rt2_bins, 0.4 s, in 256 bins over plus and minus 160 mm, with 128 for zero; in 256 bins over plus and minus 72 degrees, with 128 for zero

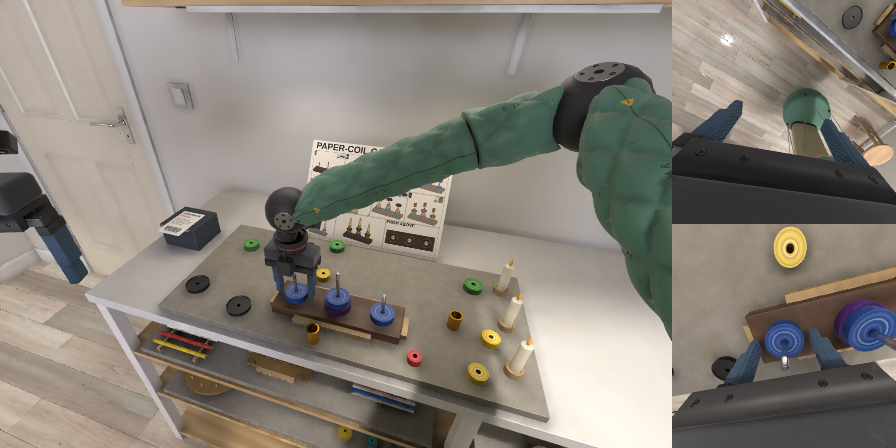R 670 71 65, -1 0 -100, -34 -94 0, 67. L 447 364 326, 0 0 -100, 0 -100 0, 110. Camera 150 1 584, 83 -3 -55, -4 -100 0

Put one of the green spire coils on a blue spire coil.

0 170 156 144 128 128 128 119 128 128 128 128 128 128 0
